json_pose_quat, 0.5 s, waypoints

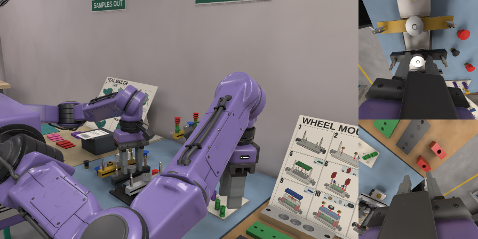R 370 -497 171, 0 0 -100, -58 -82 0, 38. L 390 -127 96, 0 0 -100, 97 -23 0, 38. Base. Camera -80 -779 477, 69 67 -27, 70 -71 4
{"right": {"position": [0.370, -0.497, 0.171], "rotation": [0.002, -0.953, 0.302, 0.001], "gripper": 0.038}, "left": {"position": [0.390, -0.127, 0.096], "rotation": [0.000, 0.784, 0.621, -0.001], "gripper": 0.038}, "base": [0.000, 0.000, 0.000]}

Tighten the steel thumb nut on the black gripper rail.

{"left": {"rotation": [0.004, 0.516, 0.857, 0.002]}}
